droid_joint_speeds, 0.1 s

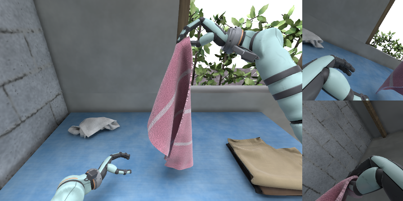R joints 82 45 -18 72 142 -59 -18, 588 -83 1353, 17 88 -45, 22 41 88, 0, tips 14 34 103, 18 42 104, 3 40 106. L joints 19 21 -12 104 64 -42 64, 542 91 915, 20 -94 -28, -98 -21 0, 56, tips 13 -5 105, 18 -74 105, 4 -74 105. Torso joints 240. Base. Head 0 20. Camera 158 0 1394, 89 0 -46, 0 -100 0

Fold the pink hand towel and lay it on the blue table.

[-0.02, -0.01, 0.00, 0.00, 0.00, 0.00, -0.01, 1.00, 0.000, 0.000, 0.000, 0.000, 0.000, 0.000, 0.000, 0.000, 0.000, 0.04, -0.08, 0.02, -0.05, 0.12, -0.08, -0.10, 0.30, 0.000, 0.000, 0.000, 0.000, 0.000, 0.000, 0.000, 0.000, 0.000, 0.006, 0.000, 0.000, 0.00, 0.00, 0.00]
